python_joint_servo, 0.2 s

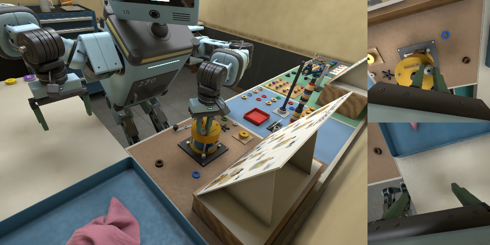R joints 68 128 -22 131 124 -82 20, 295 -439 211, 0 0 -100, 0 -100 0, 110. L joints 133 -1 -88 75 -82 93 -130, 513 -76 129, 0 0 -100, -44 -90 1, 23. Torso joints 290. Base. Camera 862 -513 577, -57 55 -61, 66 75 6
right.servo_j([1.189, 2.228, -0.386, 2.284, 2.170, -1.439, 0.355])
right.gripper.move(0.110)
left.servo_j([2.316, -0.021, -1.542, 1.303, -1.434, 1.630, -2.267])
left.gripper.move(0.023)
torso.move(0.290)
base.move(0.000, 0.000, 0.000)

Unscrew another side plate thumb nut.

right.servo_j([1.191, 2.230, -0.383, 2.282, 2.173, -1.442, 0.353])
left.servo_j([2.351, -0.022, -1.584, 1.299, -1.388, 1.601, -1.796])
left.gripper.move(0.013)
torso.move(0.289)
